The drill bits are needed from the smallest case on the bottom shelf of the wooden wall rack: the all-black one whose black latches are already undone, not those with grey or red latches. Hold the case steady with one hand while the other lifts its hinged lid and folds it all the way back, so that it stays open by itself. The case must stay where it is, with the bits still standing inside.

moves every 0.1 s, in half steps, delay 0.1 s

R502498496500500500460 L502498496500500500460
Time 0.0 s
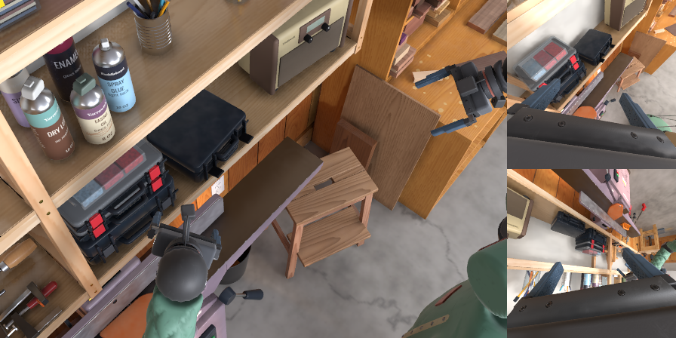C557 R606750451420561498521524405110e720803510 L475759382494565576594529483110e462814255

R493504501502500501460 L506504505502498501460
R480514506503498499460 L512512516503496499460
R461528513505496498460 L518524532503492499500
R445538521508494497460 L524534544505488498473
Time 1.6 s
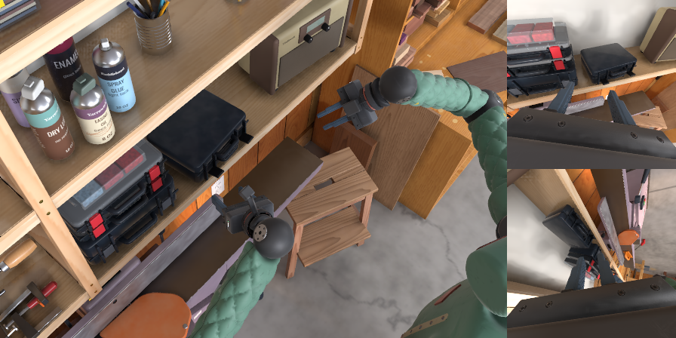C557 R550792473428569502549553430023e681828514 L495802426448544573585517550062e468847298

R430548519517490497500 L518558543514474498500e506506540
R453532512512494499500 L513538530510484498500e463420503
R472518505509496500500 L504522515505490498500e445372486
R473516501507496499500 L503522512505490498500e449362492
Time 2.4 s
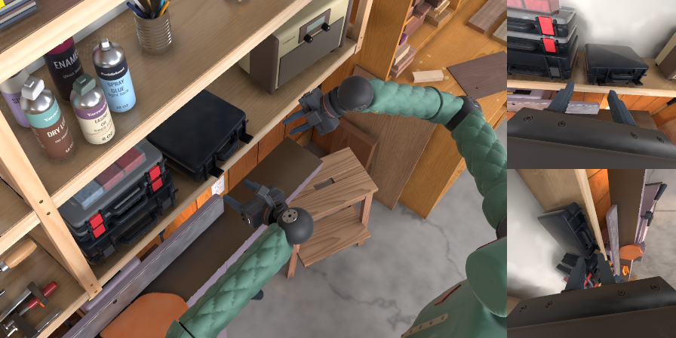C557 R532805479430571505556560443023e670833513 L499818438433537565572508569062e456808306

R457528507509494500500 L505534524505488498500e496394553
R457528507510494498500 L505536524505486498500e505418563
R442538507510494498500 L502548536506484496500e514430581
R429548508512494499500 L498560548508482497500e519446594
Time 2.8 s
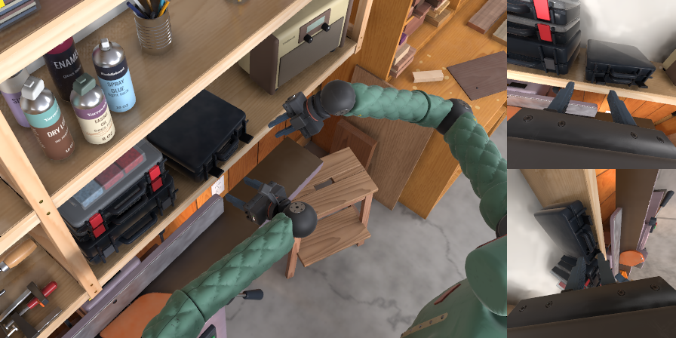C557 R521813481431572507560563450023e662836511 L499828445427535559564504577062e457788320

R426552504510494498500 L495558550505486498500e524472589
R432546500508494497500 L491548549505490498500e518490567
R450534495 L491530535e514500543
R466522489502500501500 L491516525501498498500e509506528
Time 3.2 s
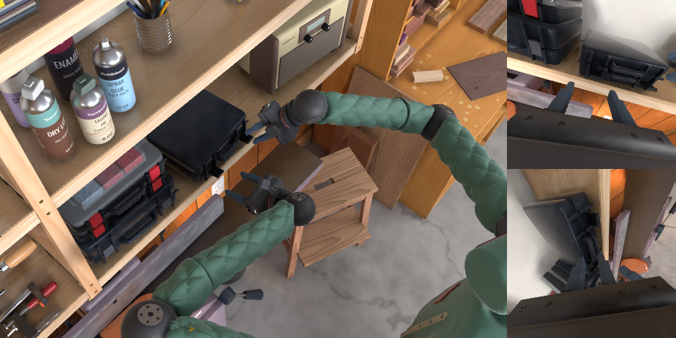C557 R507824482432573508563564456023e652840509 L497839456423534554558500582062e461783334

R483504490 L497502512
R497502492 L500500500
hold
hold
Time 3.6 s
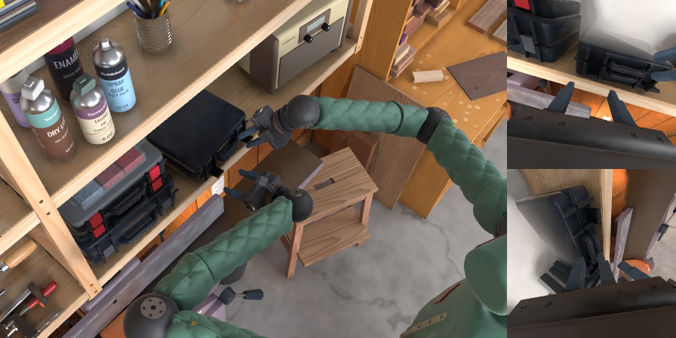C557 R504825482431572508562564456023e651841508 L497839458423534554557500582062e461783336

hold
hold
R500496496
R499494493 L501496494
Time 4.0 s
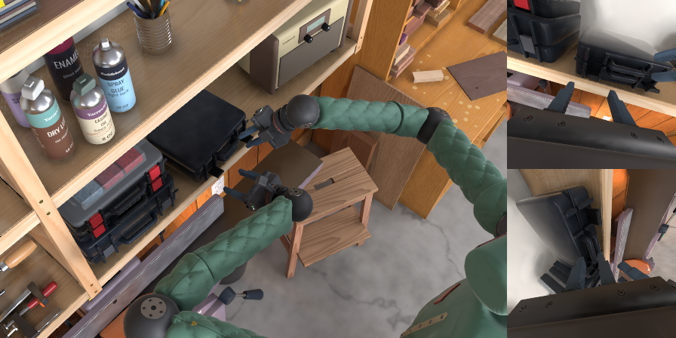C557 R504826482431572508563564456023e650841508 L496839458423534554557500582062e461783336

hold
hold
R502496496 L502496496
hold
R499498497 L498498499
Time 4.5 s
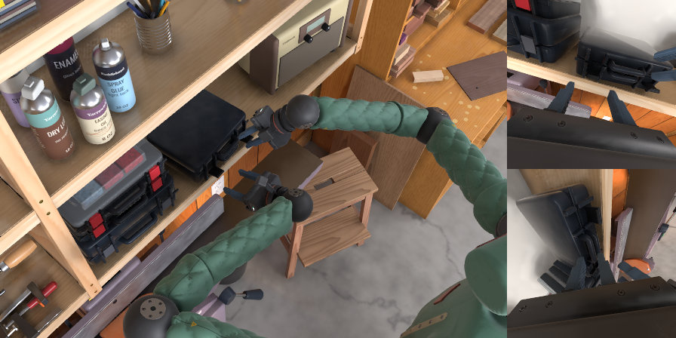C557 R504825481431572508563564456023e650841508 L497839457423534554557500582062e461783336

R493504497 L489502504
R488510497 L480506511e502500505
R483514499 L470508517e503494508
R478518499 L463510523e503498508
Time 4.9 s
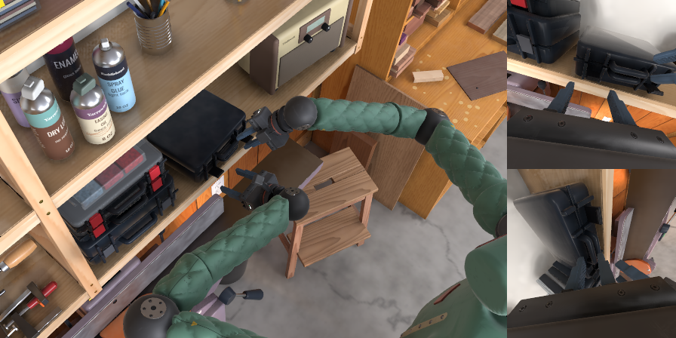C557 R502828482431572508563564456023e649842507 L493841460423534554557500582062e462782336

R476522500 L457516527e504500511
R476522500 L457518527e505498513
R478518499 L460512526e506496516
R484516497 L470510519e502502510
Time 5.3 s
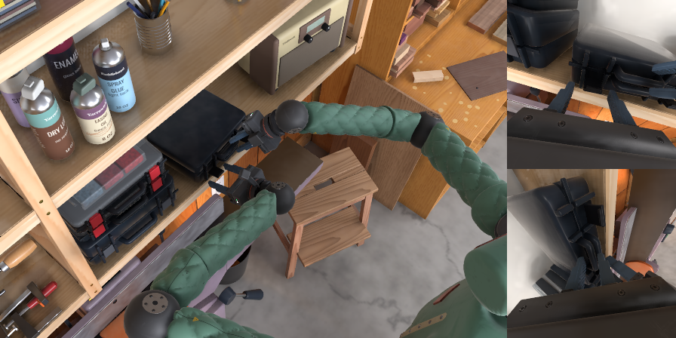C557 R497833482432572508563564456023e646845506 L483845467423534554557500582062e462780338

R488510497 L480506511500502500500e504506511
R493504497 L487504505
hold
R499496497
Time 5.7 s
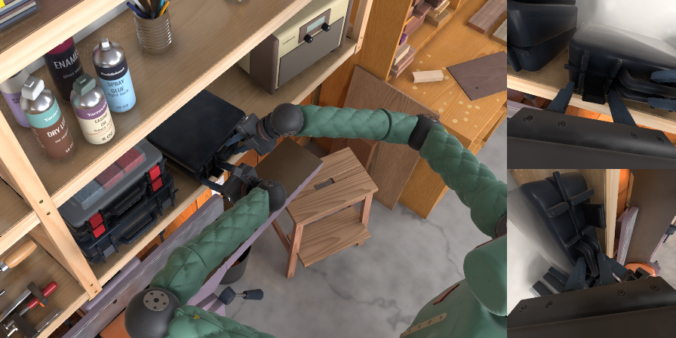C557 R495835483431572508563564456023e645845505 L480846469423534554558500582062e462780338

hold
hold
hold
R499496497500500500477 L501498498500500500460
L501498498500500500460
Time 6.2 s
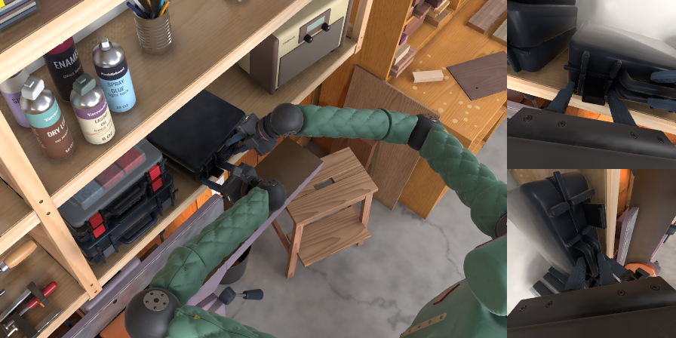C557 R495835483431572508563564456023e645846505 L480846469423534554558500582062e462780338

L500498496500500500460
R502496496 L500496496500500500490
L500496496500500500490
L502496496500500500490
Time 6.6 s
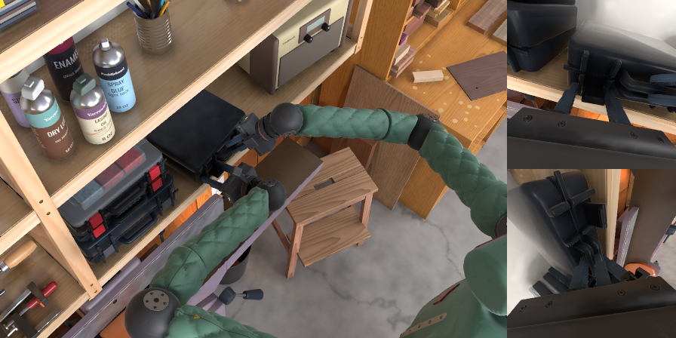C557 R495835483432573508563564456014e644845505 L480846469423534554558500582050e462780338

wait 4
R502494496
hold
R503494497 L502494496
hold
hold
R502480496505502504500
R499462497507502510500
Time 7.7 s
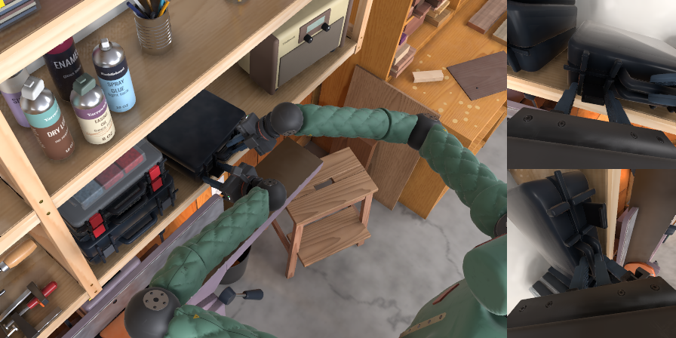C557 R495835483432572508563564456014e645845506 L480846469423534554558500582050e462780338

R496444500511502516500
R492432503513502519500 L502496496
R485420509514502522500
R479412513516502523500
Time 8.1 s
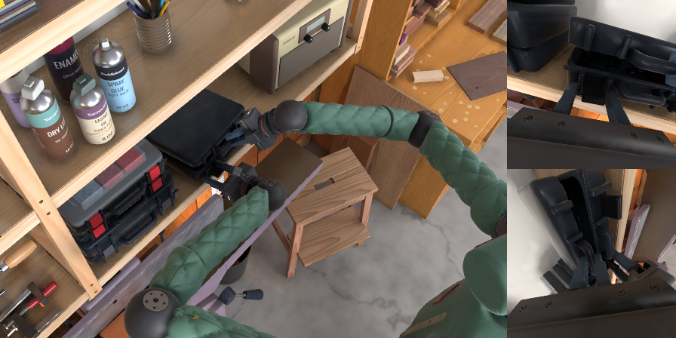C557 R494823483424564514556574462014e644842507 L480846469424535554558500581050e462780338

R470414517515502524500
R463416523517502525500
R457422527516500523500
R454424530516500523500
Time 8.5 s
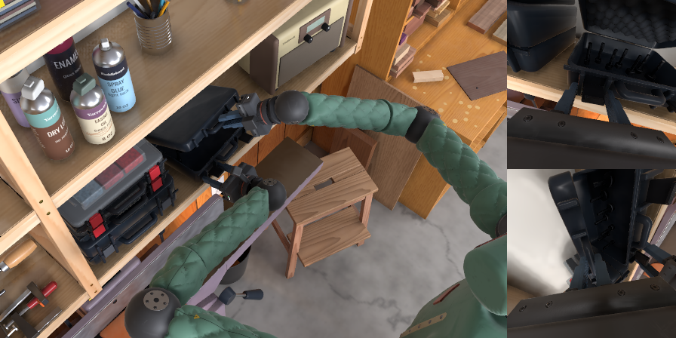C557 R487806488415549520543585470014e639837507 L480846469423535554558500582050e462780338

R450430533516500523500
R448434534516500523500
R444442536517500521500
R441448539515500520500
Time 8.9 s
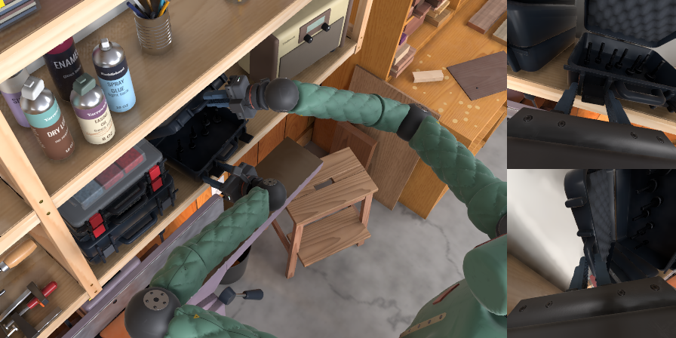C557 R476792496409534525529593479014e632835506 L480846469423534554558500582050e462780338

R437456542515500520500
R437462544514500517500
R437470544515500515500
R439476543513500515500
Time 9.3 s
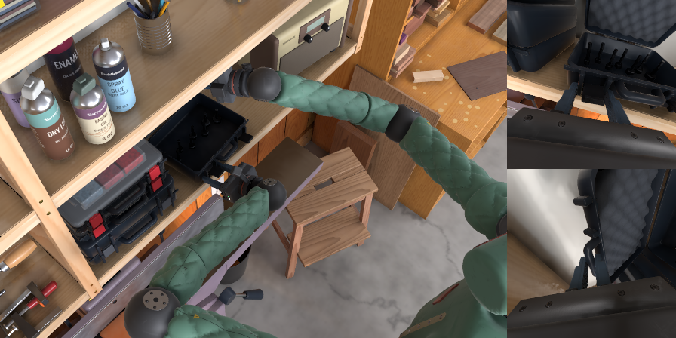C557 R462784506406519527516598487014e622833504 L480846469423534554558500582050e462780338

R445482539512500512500
R452486533510500511500
R465492524509500509500
R478492514506500505500
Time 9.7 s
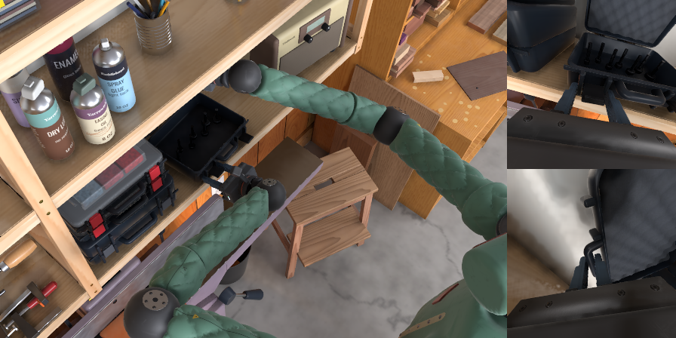C557 R450781514405509528507600494014e615833501 L480846469424534555558500581050e462780338

R491494505
R500494500
hold
hold
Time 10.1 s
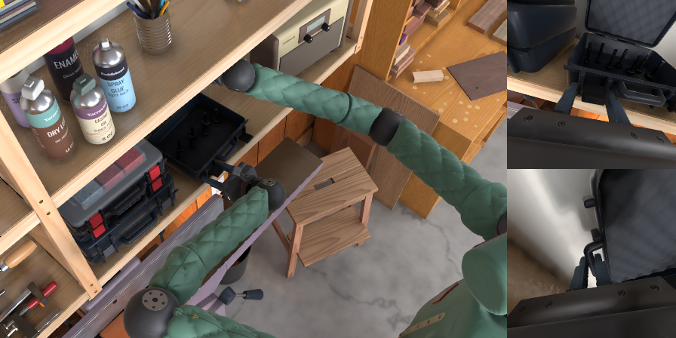C557 R448781516404507528506600495014e614833500 L480846469424534554558500581050e462780338

R501494498504500502510 L504498495500498500512
R501494498504500502507
hold
L502496495500500500500
hold
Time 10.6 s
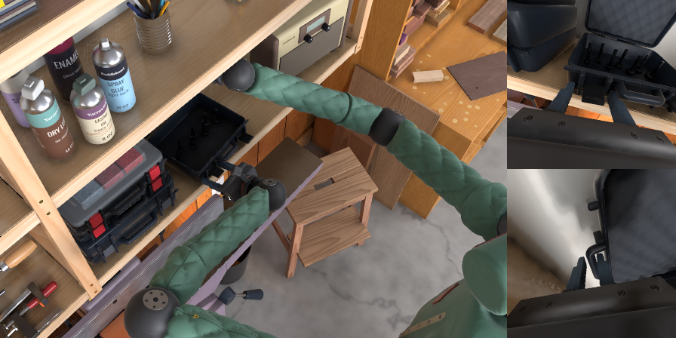C557 R448781516404506529505600496021e614833500 L480846469423534554558500582062e462780338

hold
hold
hold
hold
R519494491 L510492491
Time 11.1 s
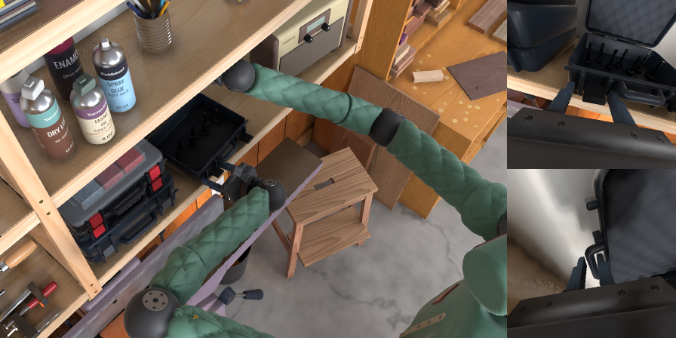C557 R448781516404506529505600496021e614833500 L480846469423534554558500582062e462780338

R540492485 L523486482
R561492481 L536482474e501496503
R577490475 L545478468e501494503
R591492473 L553472460e500494500
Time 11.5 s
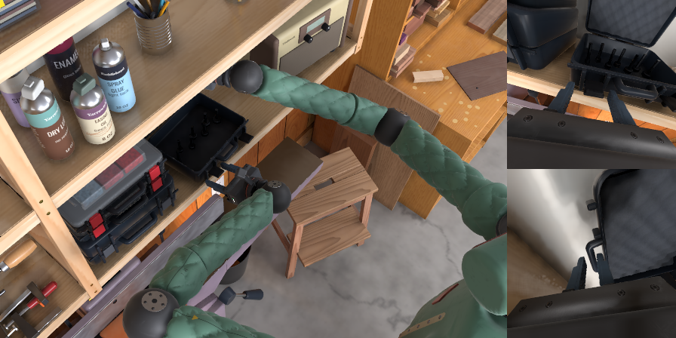C557 R457780514404506529505600496021e624836503 L486844465423534554558500582062e462778338

R598496472 L558470454e499494497
R604500472 L559468447e501492498
R604504474 L556470444e500488496
R598508478 L547472444e504460500
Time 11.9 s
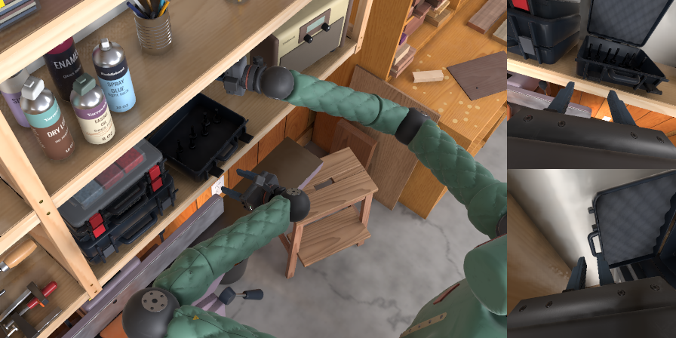C557 R479780508404506529505600496021e642840507 L498838455423534554558500582062e462774336

R587512482 L535478446e508452501
R569514487 L525480454e504470495
R549512493 L514486464
R522506495 L505492478
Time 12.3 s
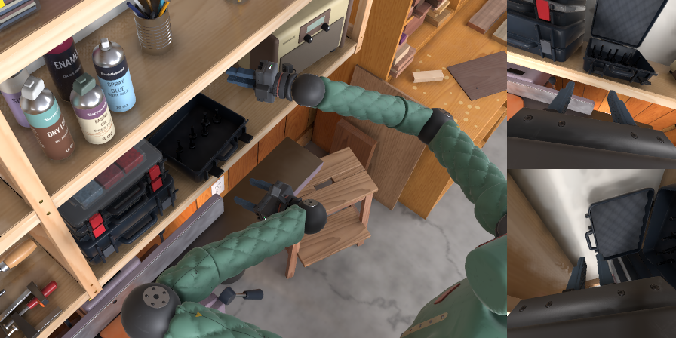C557 R496783505404506529505600496021e657843508 L505834445423534554558500582062e463767335

hold
R500498496
hold
hold
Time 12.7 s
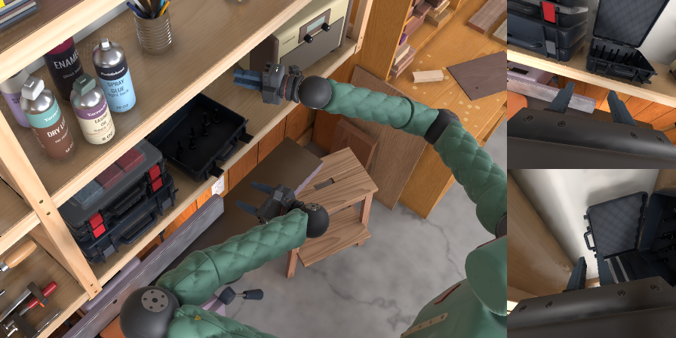C557 R497784505404506529505600496021e658843508 L505833444423535554558500582062e463767334

L503496497
hold
L502498496
hold
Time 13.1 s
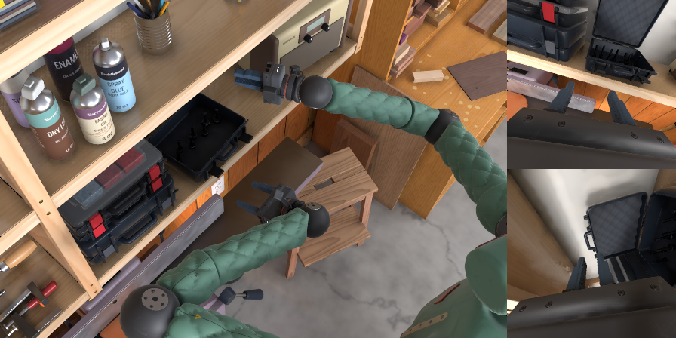C557 R498784505404506529505600496021e658843508 L506833444423534554558500582062e463767334

hold
hold
hold
hold
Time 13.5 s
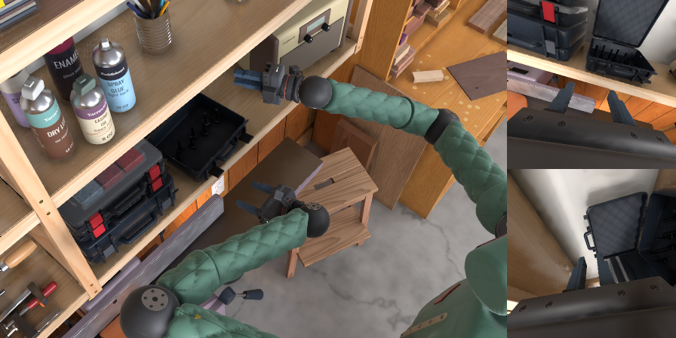C557 R498784505404506529505600496021e658843508 L506833444423534554558500582062e463767335

hold
hold
hold
hold
